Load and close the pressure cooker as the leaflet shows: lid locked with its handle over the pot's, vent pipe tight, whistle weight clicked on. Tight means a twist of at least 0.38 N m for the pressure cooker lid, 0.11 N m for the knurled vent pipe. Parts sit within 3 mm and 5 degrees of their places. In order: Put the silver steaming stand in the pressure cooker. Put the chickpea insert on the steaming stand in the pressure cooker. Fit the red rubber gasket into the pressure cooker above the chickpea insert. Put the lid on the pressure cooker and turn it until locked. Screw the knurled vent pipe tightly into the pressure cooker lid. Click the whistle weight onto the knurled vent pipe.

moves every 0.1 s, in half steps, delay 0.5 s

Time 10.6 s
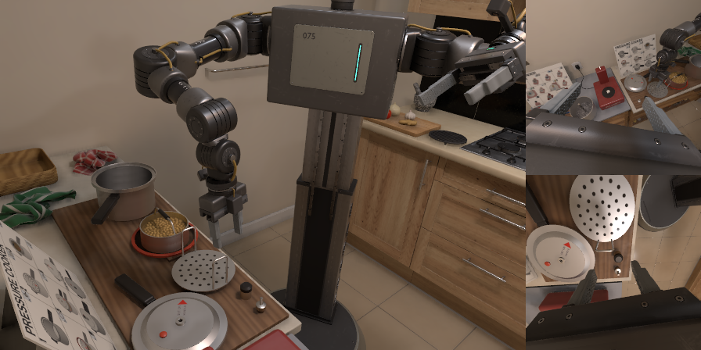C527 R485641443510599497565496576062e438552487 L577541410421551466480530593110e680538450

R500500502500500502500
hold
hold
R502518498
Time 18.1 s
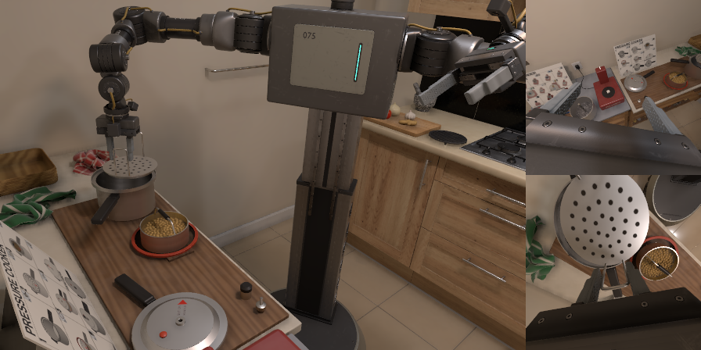C527 R398628520500600497600500499044e398538579 L577540410421551466480530593110e680537451

R502568502
R500566502
R500556500
R502542500
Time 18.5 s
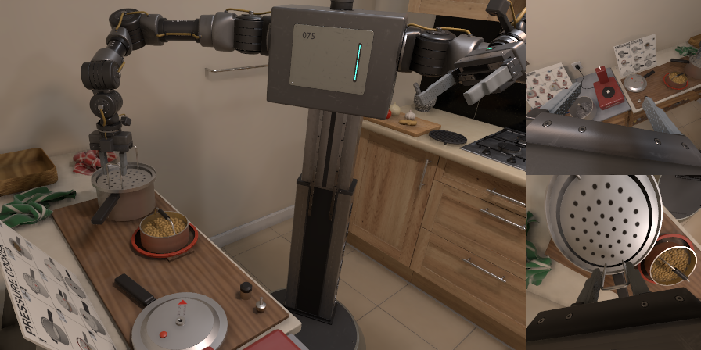C527 R394641519501600497600499498044e397540574 L576541410421551466480530593110e680537451

R502530500
R502522502
hold
R502504500
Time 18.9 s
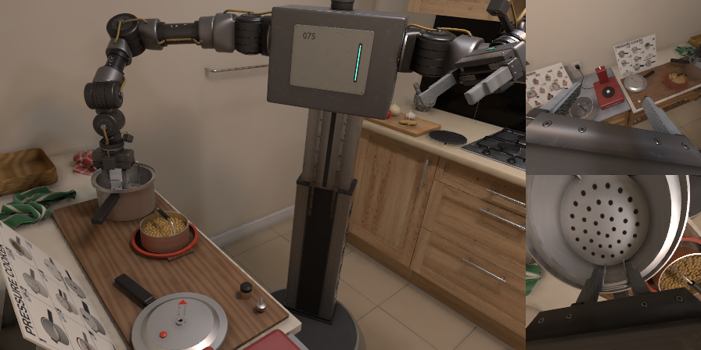C527 R394653519500600497600500498044e397544569 L576541410421551466480530593110e680538451

R500500500
hold
hold
R500500500500500500514
